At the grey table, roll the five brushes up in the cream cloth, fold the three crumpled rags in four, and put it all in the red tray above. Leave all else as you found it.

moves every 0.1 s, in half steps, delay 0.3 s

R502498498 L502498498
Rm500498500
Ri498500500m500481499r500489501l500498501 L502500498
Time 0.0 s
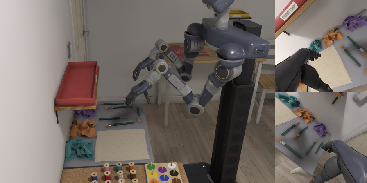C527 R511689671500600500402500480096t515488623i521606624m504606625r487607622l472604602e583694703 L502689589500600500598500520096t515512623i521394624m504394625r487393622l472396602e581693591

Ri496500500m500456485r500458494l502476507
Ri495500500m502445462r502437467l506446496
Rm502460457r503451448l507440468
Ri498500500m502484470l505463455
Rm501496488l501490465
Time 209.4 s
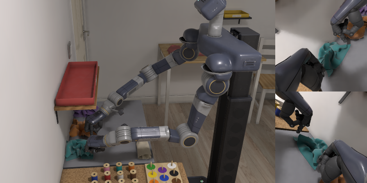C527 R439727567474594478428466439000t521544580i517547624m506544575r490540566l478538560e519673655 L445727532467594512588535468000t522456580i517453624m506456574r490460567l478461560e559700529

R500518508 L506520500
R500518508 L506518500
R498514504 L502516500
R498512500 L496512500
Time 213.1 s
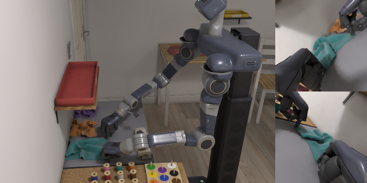C527 R459736575474594478428466439000t521544580i517548624m506544575r490540566l478538560e540687663 L463736531467594512588535468000t522456580i517453624m506456574r490460567l478461560e578704528

Li500502499
Li501503499
R508500504502502498500i500501500 L508502500498498498500i501505498
R518500510502504496500 L518500502498498494500i501506498
R524500514504506494500 L526502504498498494500i501507497
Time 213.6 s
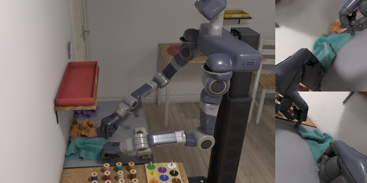C527 R459736575474594478428466439000t521544580i517547624m506544575r490540566l478538560e540687663 L463736531467594512588535468000t522456580i517452624m506456574r490460567l478461560e578704528

R526500512504506494500 L526502504498496494500i501506497
R526500512504506496500 L526502504498496492500i501505498
R524500512504506494500i499503501 L524502502498498492500
R524500514504506494500 L524500502498498494500i501503499
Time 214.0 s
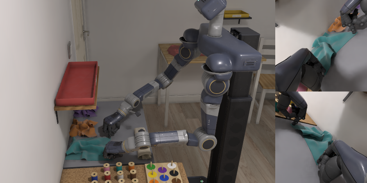C527 R463736578476595481425469441000t521544580i518546624m506544575r490540566l478538560e543689664 L467736531470595511590532469000t522456580i518458622m506456574r490460567l478461560e580704528

R524500514504504494500i499503501 L526502504496498494500
R524500514504504494500 L526502504498498492500
R526502512506506494500 L526500504498496492500i500502499
R526502512506506494500 L526500504498496494500
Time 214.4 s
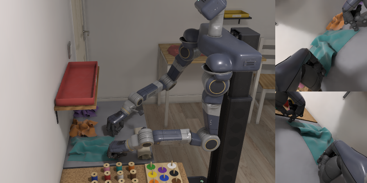C527 R468736581479597484422474444000t521544580i517548625m506544575r490540566l478538560e549692664 L472736532475596509592527471000t522456580i519461621m506456574r490460567l478461560e584704528

R524500514504506494500 L524500504498498494500i499501500
R524502514504506494500i500498499 L524500504498498494500i499500500
R524502514504506494500 L526500504498498492500i500502499
R524502514504506494500 L526502504498498492500i500504498
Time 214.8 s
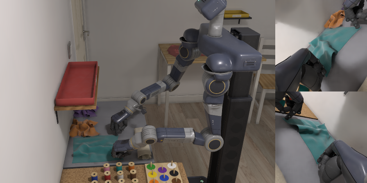C527 R473736584483598488418479446000t521544580i517550625m506544575r490540566l478538560e554693664 L478736533479598506594522473000t522456580i520462620m506456574r490460567l478461560e588704527

R524500512504506494500 L524502504498496494500i500503498
R518500508504502496500i500501500 L518500502498498496500i499499500
R508500504502500498500i499502501 Li498497501
Li498495502
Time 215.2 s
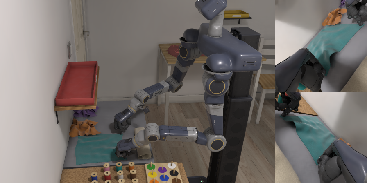C527 R479736587487599492415485450000t521544580i518546624m506544575r490540566l478538560e560695663 L484736533485599504595516475000t522457581i519461621m506456574r490460567l478461560e592703526

Li498495502
Ri499503501
hold
Ri499504501 Lt499499500
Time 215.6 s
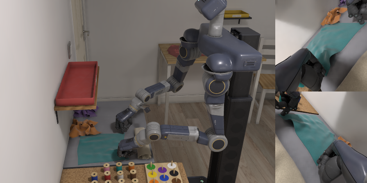C527 R480736588488599493415486450000t521544580i517546624m506544575r490540566l478538560e560695664 L485736534486599504596515474000t522456580i518459621m506456574r490460567l478461560e592703526

R500502502
R500502506 Li498498500
R500500510i499504501
R500500510i499505501 Li499499500
R500494508 L500494500i499500500
R498482502i499505502 L500484500i499501500
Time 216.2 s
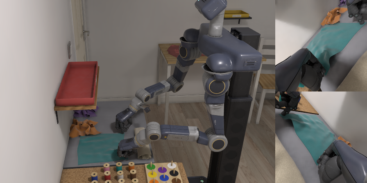C527 R480736588488599493415486450000t521544580i517547624m506544575r490540566l478538560e560695664 L485736533486599504596515474000t521456580i518458622m506456574r490460567l478461560e592703526

R498474498i499504501 L498474500i499499501
R500472496i500501500 L498470500i499496502
R500474498i500498499 L498472500i499495502
R498474498i501497499 L498474500
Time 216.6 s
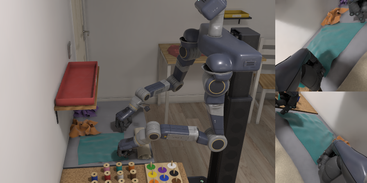C527 R479733590488599493415486450000t521544580i517550625m506544575r490540566l478538560e559694665 L485734534486599504596514474000t521456580i518457622m506456574r490460567l478461560e591703527

R500482498 L500482500
R502492500i500499500
R502498500 L500496500
hold
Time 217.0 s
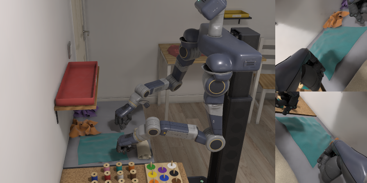C527 R478728589488599493415486450000t521544580i517548624m506544575r490540566l478538560e557693665 L484728534486599504596515474000t521456580i517452624m506456574r490460567l478461560e589704527

hold
hold
hold
R502500502
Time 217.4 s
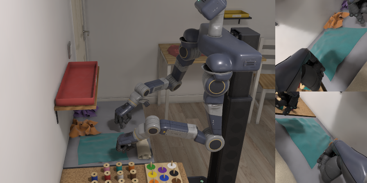C527 R479727589488599493415486450000t521544580i517548624m506544575r490540566l478538560e557693666 L484727534486599504596515474000t521456580i517452624m506456574r490460567l478461560e589704527

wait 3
Lt500500504i499495502m500500502
Lt499504522i499479504m499498515
Lt497524540i502461503m499481538
Lt495548537i505454499m499457546l501500500
Lt496551519i506468497m501448532
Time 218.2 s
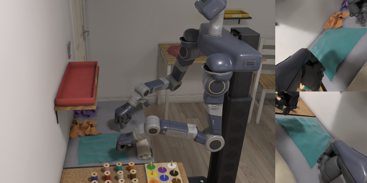C527 R479728589488599493415486450000t521544580i517548624m506544575r490540566l478538560e557693666 L484727534486599504596515474000t521456583i517448626m506456576r490460567l478461560e589704527

Lt498531503i505480496m501460512
Lt499514498m501476501
Lm501489499
hold
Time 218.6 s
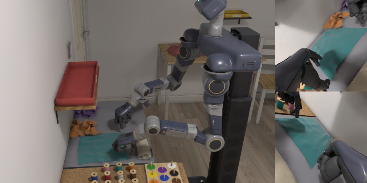C527 R479728589488599493415486450000t521544580i517548624m506544575r490540566l478538560e557693666 L484727534486599504596515474084t515504625i522401626m505410626r490460567l478461560e589704527

Rt500501503i500504501m500500501
Rt499498520i499519504m499501513
Rt496479540i500539504m498515536
Rt495455538i503543500m499546546
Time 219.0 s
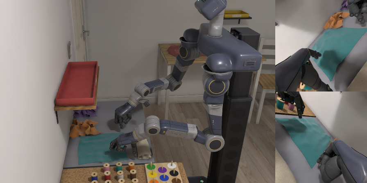C527 R479728589488599493415486450000t521544580i517548624m506544575r490540566l478538560e557693666 L484727534486599504596515474096t515512623i523394624m506394625r490460566l478461560e589704527

Rt496451522i506533497m501558534l501501500
Rt498466504i506522495m502541512
Rt499483498m502522501
hold
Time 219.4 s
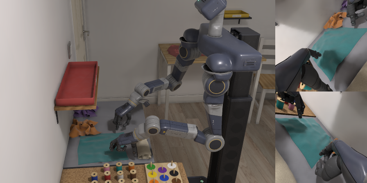C527 R479728589488599493415486450033t518524619i517584629m504560613r490540566l478538560e557693666 L484727534486599504596515474096t515512623i523394624m507393625r490460566l478461560e589704527

hold
R498500498502504498500t500510501i501495500m500490500 L498500502500496498500t500493501i500507501m500508500
R494500496502510496500t500516501i501490500m500488500 L494500502500494496500t500489501i500512501m500512500
R492500496502510496500t500514501m500489500 L492500502498494496500t500486501i500513501m500512500
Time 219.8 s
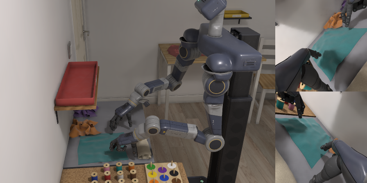C527 R479728589488599493415486450096t515489623i523602626m507605625r490540566l479539560e557693666 L484727534486599504596515474096t515512623i523394624m507393625r490460566l478461560e589704527

R492500496502510498500t500511500i500496498m500488500 L492500502498494496500t500488500i500512500m500512500
R492500496502510498500t500512500i500493499m500488500 L494500502500494496500t500488500i500512500m500512500
R494500496502510496500t500506500i500489500m500488500 L494500502500494496500t500488500i500511500m500512500
R494498496502510496500t500504500i500489500m500495500 L494500502500494496500t500494500i500504500m500505500
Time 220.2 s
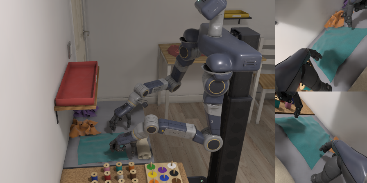C527 R477728589490599495411489455074t515504625i524591626m507593626r490540566l479539560e555694662 L482728534488599503597512478077t515499624i523407626m506406625r490460566l478461560e586704527

R492498494500510498500t500503500i500496500m500496500 L492498502498494496500t500496500i500504500m500505500
R492500494500510498500i500497500 L492498502498494496500t500501500i500501500m500501500
R492500496502510496500t500499500i500499500 L492500502500494496500t500496500i500503500m500503500r500500499l501499499
R492500498502510496500t500505499i500495499m500496499r500500499l500500499 L492500502500494496500t500498500
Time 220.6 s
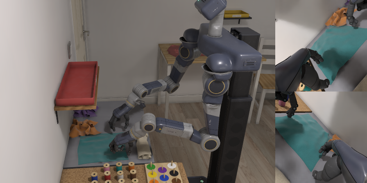C527 R475728588493600497408492461054t515512625i524581626m506581626r490540566l479539560e552695660 L481728534491600502598509482054t515487624i523419626m506418625r490460566l478461560e584704527

R494500496502508496500t500501500i500499500m500499500 L494500502498494498500t500496500i500502500m500502500
Rt500506500i500497500m500497500 L498500502t500501500m499500500
R500498498500502500500t500499500i500502500m500501500l501500500 L500498502500500500500t500501500m500501500
Ri500501500r500500501 Lt500501500
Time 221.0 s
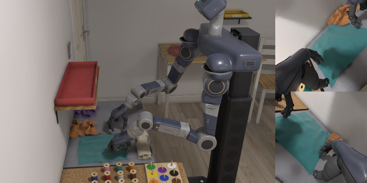C527 R473728587495600498405495468049t515514624i524578625m506578625r490540566l479539560e549694657 L479728535494600501599506487049t515485624i523421626m506421625r490460566l479461559e580704528

Rm500502500
R502500500 L502500498
R502508498 L504508498m500499500
R502516496 L506516498
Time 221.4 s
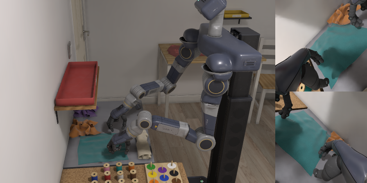C527 R473728587496600498405496470046t515516624i524578625m506577625r490540566l479539559e547694657 L478728535495600501599505488048t515485624i523422626m506422625r490460566l479460559e580704528

R502518494 L508518496
R500518494 L508518496
R502514496e496498500 L506514498
R502510498 L504510500
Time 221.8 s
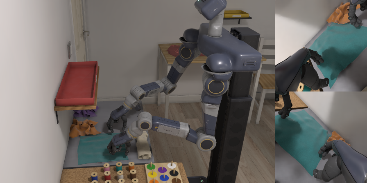C527 R473730586496600498405496470048t515515624i524578625m506578625r490540566l479539559e548695656 L479730535495600501599505488048t515485624i523422626m506422625r490460566l479460559e581704528

R500508500 L502510500
R502510500 L500510500
R502508500 L502508500
R502506500 L502504500
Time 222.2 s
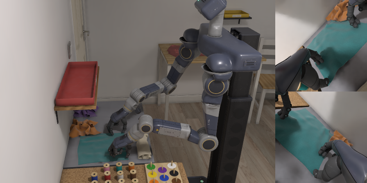C527 R473734585496600498405496470048t515515624i524578625m506578625r490540566l479539559e548695656 L480733534495600501599505488048t515485624i523422626m506421625r490460566l479460559e583704527

R502508500 L502506500t500499500
R502510500 L500508500
hold
Rt500499501 L502510498
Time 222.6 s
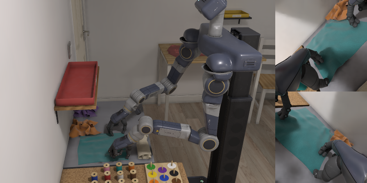C527 R473735585496600498405496470047t515516624i524578625m506578625r490540566l479539559e548695656 L480735534495600501599505488048t515485624i523422626m506421625r490460566l479460559e583704527

Lt501499500
hold
Rt501500500m500499500
R500510500t501505500i500497500m500497500r500500499 L500508500t501494500i500503500m500503500
R498510500t500503500 Lt500497500
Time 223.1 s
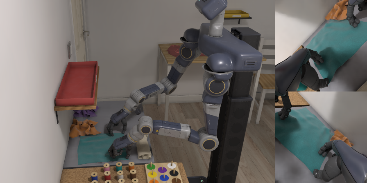C527 R473735585496600498405496470047t515516624i524578625m506578625r490540566l479539559e548695656 L480735534495600501599505488048t515485624i523422626m506421625r490460566l479460559e582704527

R498510500t501505500i500498500 L498508500t500495500m500502500
R498510500t501512499i500496500m500496499r500501498l500500498 Lt501488499i500505499m500504499r500500498l500500498
R496510500t500501500i500499500m500499500r500501500l500500501 L498508500t501495500i500503500m500503500r500500501l500501501
Rt501507499i500496499m500496499r500500499l500500499 L496508500t501496500i500503500m500504500r500500501
R496510500t501514498i499492499m500493499r500500498l500500498 Lt501497500i500502500m500501500r500500501l500500501
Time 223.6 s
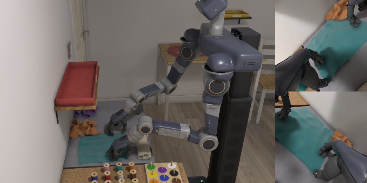C527 R473735585497600498405497470042t515518624i524575625m506575625r490540565l479539559e547695656 L479735534495600500599505488041t514482624i523426625m506425625r490460565l479460559e582704527

R496510500t502522495i499489498m499490497r500500497 L498508500t502487498i500506499m500505499r500500497l500499498
Rt502519496m499491498r500500497l501500498 L498508500t502479496i499510498m500509498l501500497
R496506498t501513497i500493499m500492499r500500497l501501498 Lt502480495i499510498m500509497r500500497l501500497
Ri500494499m500494499r500500497l501501498 L498504500t502486496i499508498m500508498r500500497l501499497
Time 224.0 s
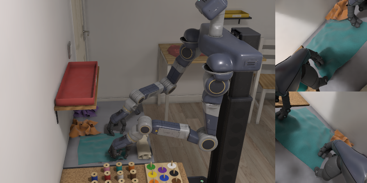C527 R472735585497600499405497470021t515531622i523566624m506567623r490540563l479539557e547694656 L479735535495600500599505488032t514476624i523430625m506429625r490460565l478461559e581704527

R502502500t500505499i500494499m500495499r500500497l500500498 Lt501492498i500506499m500506499r500500497l501499498
R502502500m500496500r500501497l500500498 L502500500i500505499r500500497l500500498
R500502500i499496500l500500498 L500500500t500496499i500505499m500504499r500499497l500500498
Rm500497500r499501498l500501498 Lt500495499i500506499m499504500l500500498
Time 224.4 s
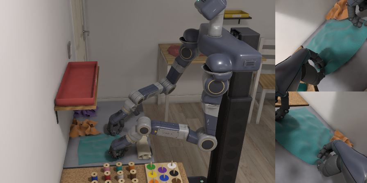C527 R471736585496600498405496470001t516543620i523559623m506558622r490540560l479540554e547695655 L478736535495600501599505488001t517456619i522441623m506440622r490460561l479460555e581704527

R500504500t500506499i499495500m500496499r499501498 L498500500r500499497l500499498
R498504500i500495499l500501499 L498502500t500493498i499507499m500504500l500499498
Rt501508498i500494499m500496499r500501499l500501499 L498502500t500492497i499508498m500505498r500499498
R498504500t501509497i500494499m500495499r500502499 L498502500t500491497m500505498l500499499
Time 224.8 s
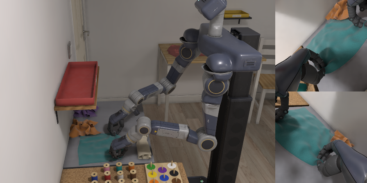C527 R471736585496600498405495470000t516542620i522557623m506556623r490541557l479541552e547694655 L477735535495600501599505488000t517456620i523442624m506443622r490459558l479460553e581704528

Rt501510496m500494498 Lt500490497i499508498r499498499
Rt501512496i499493498m499494498r500501500 L498502500
R498506500t501513495m499494497 Lt500489496i498509497m500505498
Rm499493497 L498504500t500488495
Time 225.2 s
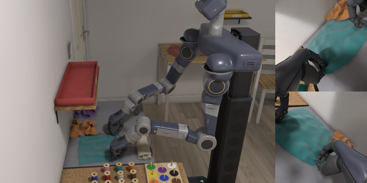C527 R470735585496600498405495470000t516541622i523555624m506555623r490543556l478542551e546694655 L477735535495600501599505488000t517457621i524443624m506445623r490458556l478458551e580704528

R498506500t501514495i498492498 L498504500i498510496m500505498
hold
Ri499492497
Rt502515494i499492497m500493497
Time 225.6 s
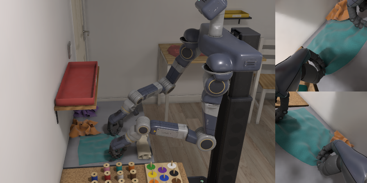C527 R470735584496600498405495470000t516541622i523555624m505554624r490543556l478542551e545694655 L476735535495600501599505488000t517457621i523443625m506445623r490457556l478458551e580704528

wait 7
R502498500 L500496500
R502492500 L502488500
R502484500t501516494i498491497m500493496 L502482500
R504480502 L504480500m499505498
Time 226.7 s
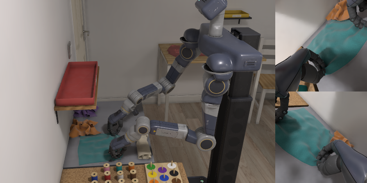C527 R470735584496600498405496470000t516541622i523554625m506554624r490543556l478542551e545694655 L476735535495600501599505488000t517457621i523443625m506445623r490457556l478458551e580704528

R506480502 L504480500
R504480500i498490496m500492496 L504480500
R504478500t502516493 L504478500
R506474500500500502500 L504474500
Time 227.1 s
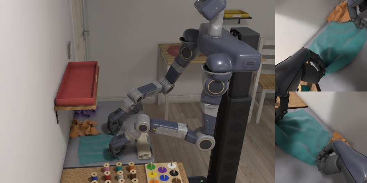C527 R470732585496600498405496470000t516542623i523555625m506553624r490543556l478542551e545694655 L476732535495600501599505488000t516456621i523443625m506446623r490457556l478458551e579704528

R508468502500500504500e496494508 L508470500500500502500
R512464502500500504500 L512464500502500504500
R514458502498500504500 L514458500502500506500
R514456502498500506500 L512456500500500506500
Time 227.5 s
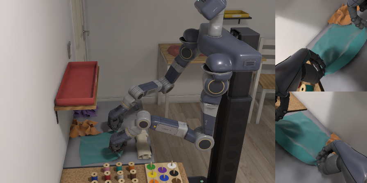C527 R471727584495600498405495470000t516542623i523555625m507553624r490543556l478542551e544693656 L477727535495600501599505488000t516456621i523443625m505446623r490457556l478458551e578704528

R514456502498500506500 L514456500500500506500
R516456502498500506500 L514454502502500506500
R516454502e492494506 L514454502502500506500
R516456502500500504500e488492508 L512456500500500504500
